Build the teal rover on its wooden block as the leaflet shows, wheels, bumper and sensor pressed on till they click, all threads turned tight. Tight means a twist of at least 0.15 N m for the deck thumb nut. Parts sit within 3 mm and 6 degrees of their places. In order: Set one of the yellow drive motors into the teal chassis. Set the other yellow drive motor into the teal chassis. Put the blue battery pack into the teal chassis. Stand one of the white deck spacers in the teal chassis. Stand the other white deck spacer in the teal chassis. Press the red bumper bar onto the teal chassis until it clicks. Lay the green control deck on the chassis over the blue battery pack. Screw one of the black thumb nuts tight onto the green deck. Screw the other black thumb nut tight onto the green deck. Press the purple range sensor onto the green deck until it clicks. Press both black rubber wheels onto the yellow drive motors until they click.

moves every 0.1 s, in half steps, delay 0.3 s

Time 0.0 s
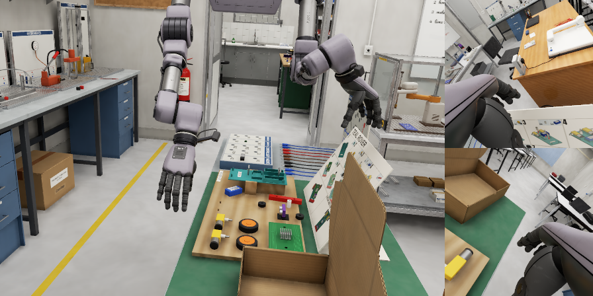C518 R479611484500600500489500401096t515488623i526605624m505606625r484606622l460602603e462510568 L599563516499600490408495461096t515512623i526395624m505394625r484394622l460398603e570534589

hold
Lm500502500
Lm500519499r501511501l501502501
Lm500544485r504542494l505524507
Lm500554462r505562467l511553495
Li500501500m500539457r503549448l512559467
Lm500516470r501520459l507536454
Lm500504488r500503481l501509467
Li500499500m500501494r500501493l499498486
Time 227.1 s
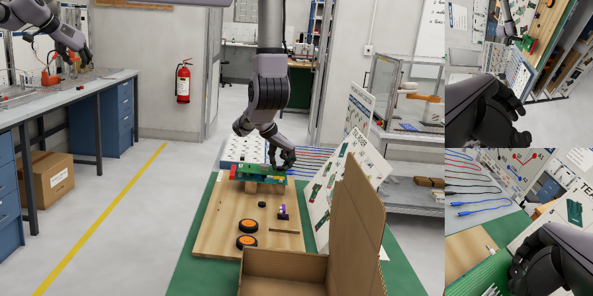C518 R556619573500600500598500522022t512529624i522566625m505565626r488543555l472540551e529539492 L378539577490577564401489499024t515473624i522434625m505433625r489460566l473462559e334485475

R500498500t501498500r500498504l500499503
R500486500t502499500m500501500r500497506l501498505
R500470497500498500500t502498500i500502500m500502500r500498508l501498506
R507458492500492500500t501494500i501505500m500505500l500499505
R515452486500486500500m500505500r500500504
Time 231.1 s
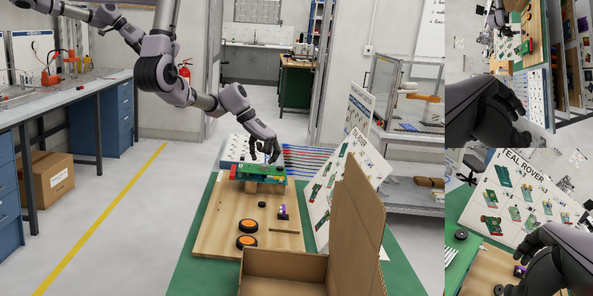C518 R536603548501600500595499468039t515520624i523574625m505574625r489540566l473538559e457533499 L412539683538577552428489569024t515473624i522434625m505433625r489460566l473462559e309485641

R501516494500496500500
R500536487500492500500
R500556477500486500500
R502570473499482498500
R503576470500480497500
R502574473502480499500
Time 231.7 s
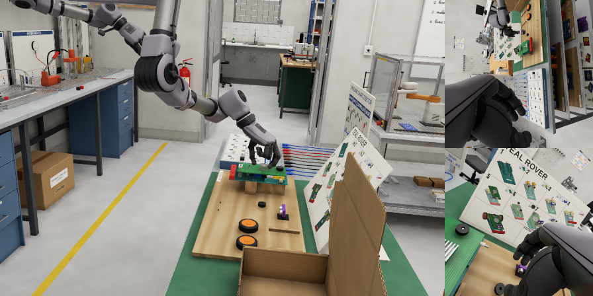C518 R536610545501600499596499473039t515520624i523574625m505574625r489540566l473538559e458533498 L412539683538577552428489569024t515473624i522434625m505433625r489460566l473462559e309485641

R500562477502484499500
R502546483502488499500
R500526490
hold
hold
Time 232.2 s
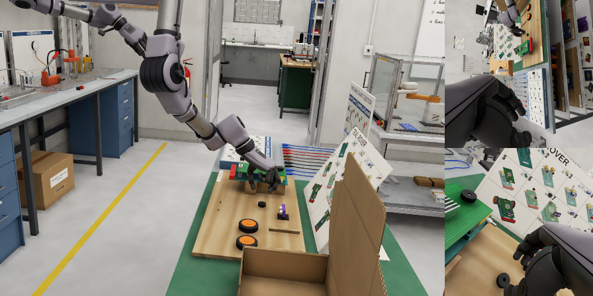C518 R537628539503600500599497488039t515520624i523574625m505574625r489540566l473538559e462533497 L412539683538577552428489569024t515473624i522434625m505433625r489460566l473462559e309485641

hold
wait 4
R504514499
R508528497497500500500
R507536500
R503538500
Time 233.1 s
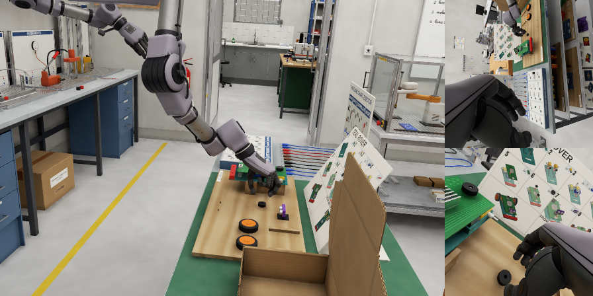C518 R537630538503600500599497489039t515520624i523574625m505574625r489540566l473538559e463533498 L412539683538577552428489569024t515473624i522434625m505433625r489460566l473462559e309485641

R500532500
R502522499
R500512500
hold
hold
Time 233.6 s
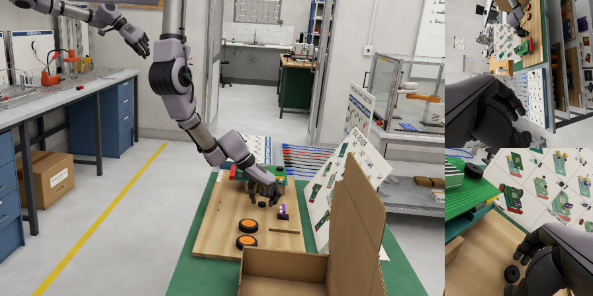C518 R538638538503600499599497489039t515520624i523574625m505574625r489540566l473538559e466536503 L412539683538576552428489569024t515473624i522434625m505433625r489460566l473462559e309485641

Rt500501500i500499500m500499500
Rt500504500i500496500m500495500
hold
Rt500504500i500496500m500495500
Rt500503500i500496500m500495500
Ri500496500m500495500
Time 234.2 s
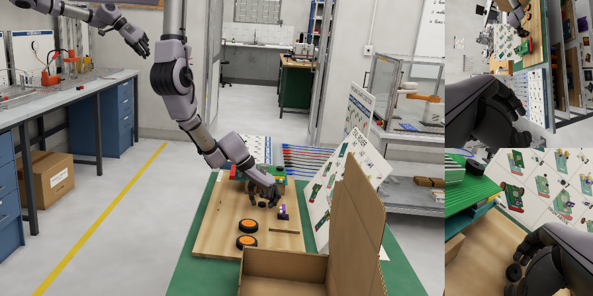C518 R538639538503600499599497489034t515522624i523571625m505571625r489540566l473538559e467536504 L412539683538577552428489569024t515473624i522434625m505433625r489460566l473462559e309485641

Rt500503500i500496500m500495500
Rt500503500i500496500m500495500
Rt500503500i500496500m500495500
Rt500499500i500496500m500495500
Rt500503499i500499499m500499499
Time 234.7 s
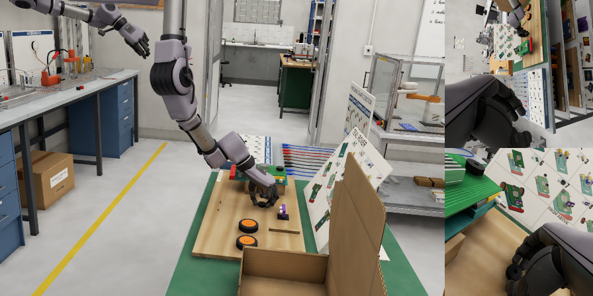C518 R538639538503600499599497489023t515526624i522565625m505563625r489540566l473538559e467536504 L412539683538577552428489569024t515473624i522434625m505433625r489460566l473462559e309485641

Rt501511498i500497499m500497498r500500498l500500498
Rt501518495i500495498m500495497r500500497
Ri499493498m500494497r500500497l500500497
Rt501516496i499491498m500492497r500500497
Rt501515496r500500497l500500498
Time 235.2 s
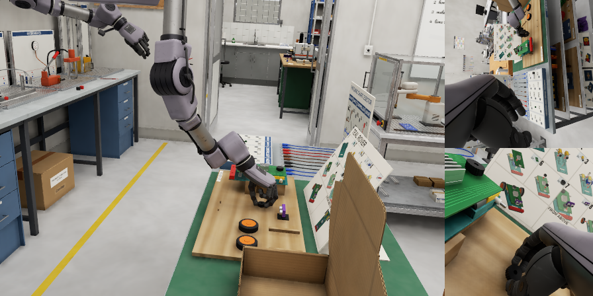C518 R538639538503600499599497489019t515528624i522564625m505561625r489540564l473538558e467536504 L412539683538577552428489569024t515473624i522434625m505433625r489460566l473462559e309485641

Rr500500497l500500498
Rr500501497l500500498
hold
R500498500t502515496r500501498l500501498
R500482500
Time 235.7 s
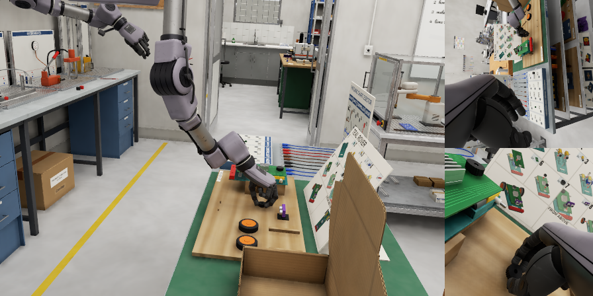C518 R538639538503600499599497489018t515529624i522563625m505560625r489540559l473538555e467536504 L412539683538577552428489569024t515473624i522434625m505433625r489460566l473462559e309485641

R501464502500498500500
R498448511500490500500r500501499l500501498
R494446522500480500500
R491450534500472500500
R490458543500466500500
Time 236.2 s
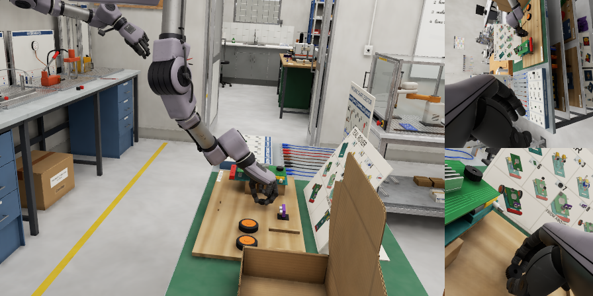C518 R538635538503600499599497489018t515529624i522563625m505560625r488541557l473539552e465535501 L412539683538577552428489569024t515473624i522434625m505433625r489460566l473462559e309485641

R489466548500464500500
R489470548500464500500
R489472548503464500500
R489474546503462500500
R489476546500462500500
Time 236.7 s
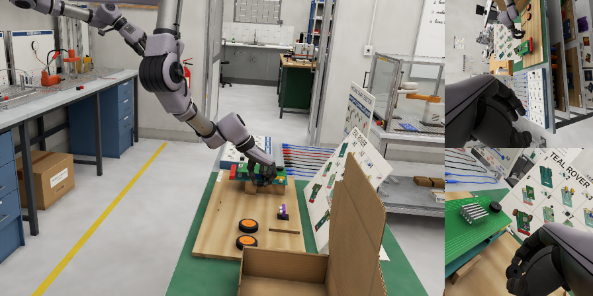C518 R536622548503600500598497518018t515529624i522563625m505560625r488542556l472540551e460532496 L412539683538577552428489569024t515473624i522434625m505433625r489460566l473462559e309485641

R489476546500464500500
R489478548500464500500
R489482546500464500500
R489484546501464502500
R490486543501464502500
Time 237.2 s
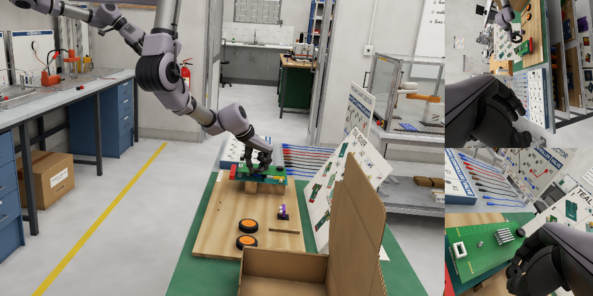C518 R533616561503600501587497549018t515529624i522563625m505560625r488542556l472540551e459533497 L412539683538576552428489569024t515473624i522434625m505433625r489460566l473462559e309485641

R491488544500464500500
R491492544500466500500
R493508530500474500500
R496520518500484500500
R498518507
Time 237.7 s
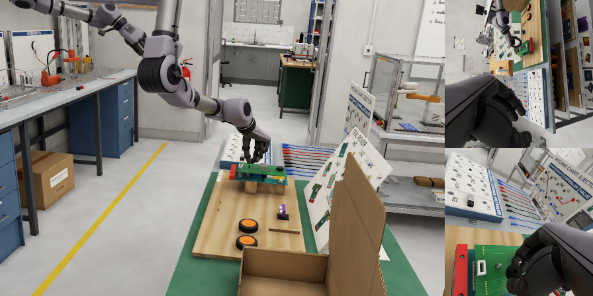C518 R530612573502600502567497574018t515529624i522563625m505560625r488542556l472540551e460535501 L412539683538576552428489569024t515473624i522434625m505433625r489460566l473462559e309485641

hold
R502500499501500502500
hold
hold
R498502501500498500500
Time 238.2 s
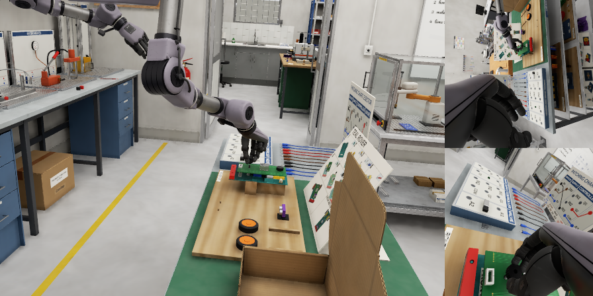C518 R529615576502600502559497580018t515529624i522563625m505560625r488542556l472540551e461536503 L412539683538577552428489569024t515473624i522434625m505433625r489460566l473462559e309485641

hold
R500502503499496498500
R500504500t503516495i499491497m500493497r500501499l500501500
R500508500
R500512500498498501500
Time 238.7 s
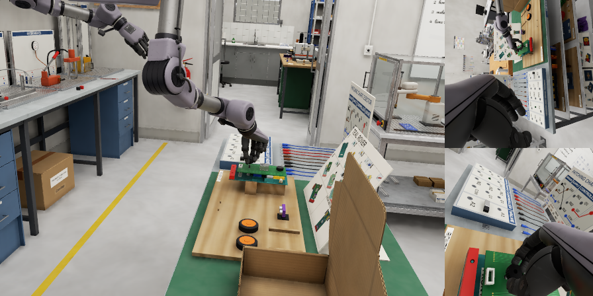C518 R529615576502600503558497581018t515529624i522563625m505560625r488542556l472540551e462536503 L412539683538577552428489569024t515473624i522434625m505433625r489460566l473462559e309485641

R500514500
R500516500500500500500
hold
hold
hold
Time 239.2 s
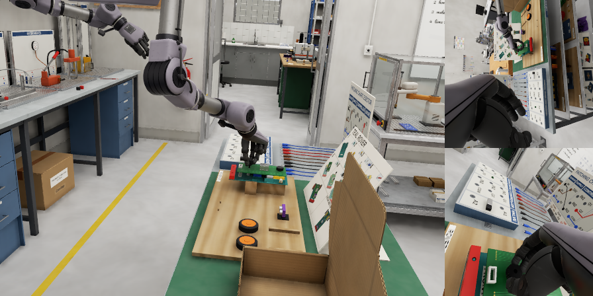C518 R529618576502600502557498582018t516529624i522563625m505560625r488543555l472540551e462536505 L412539683538576552428489569024t515473624i522434625m505433625r489460566l473462559e309485641

R498500501498510501500
R500500500495522504500
R500500500497542502500
R500500500498560501500
R498500501500570500500
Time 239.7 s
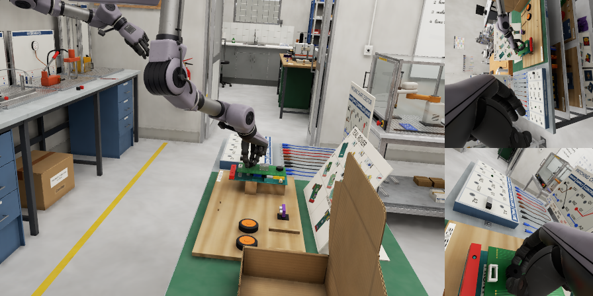C518 R529619576501600501559498581018t516529624i522563625m505560625r488543555l472540551e462536505 L412539683538577552428489569024t515473624i522434625m505433625r489460566l473462559e309485641

R498500501500572500500
R498500501500572500500
R498500501500572500500
R498500501499572498500
R498500501499570498500
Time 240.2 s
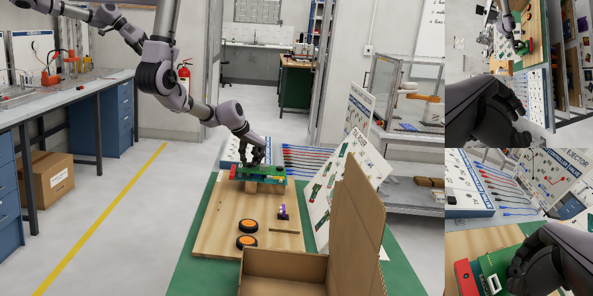C518 R529619576500600500593500536018t516529624i522563625m505560625r488543555l472540551e454538515 L412539683538576552428489569024t515473624i522434625m505433625r489460566l473462559e309485641

R498500501500572500500t501516495
R498500501498572501500
R498500501498572501500
R498500501498572501500
R498500501498572501500
